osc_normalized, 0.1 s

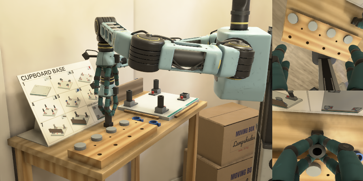R 574 -64 36, 0 0 -100, -28 -96 0, 0, tips 20 -4 131, 19 6 131, -19 7 131, -19 -8 131. L 514 124 207, 0 0 -100, 0 -100 0, 112, tips 19 66 131, 19 -66 131, -19 -66 131, -19 66 131. Base. Camera 147 1212 512, 22 -94 -27, -97 -23 0

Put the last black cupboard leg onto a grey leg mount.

[-0.008, -0.007, 0.037, 0.000, 0.000, 0.000, 1.00, 0.000, 0.000, 0.000, 0.000, 0.000, 0.000, 0.000, 0.000, 0.000, 0.000, 0.000, 0.000, 0.000, 0.000, 0.000, 0.000, 0.000, 0.000, -1.00, 0.000, 0.000, 0.000, 0.000, 0.000, 0.000, 0.000, 0.000, 0.000, 0.000, 0.000, 0.000, 0.000, 0.000, 0.000]
